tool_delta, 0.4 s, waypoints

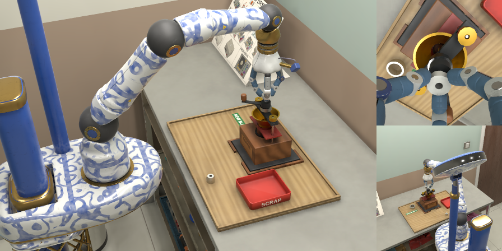R 187 881 1420, 0 100 1, -90 0 -44, 21, tips 0 -19 147, 16 9 146, -16 9 147. Base. Camera 1115, -3 57 82, 100 6 0

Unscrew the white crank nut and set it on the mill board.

R504500482500500512486t500510496i487492493m514492493 B501500500
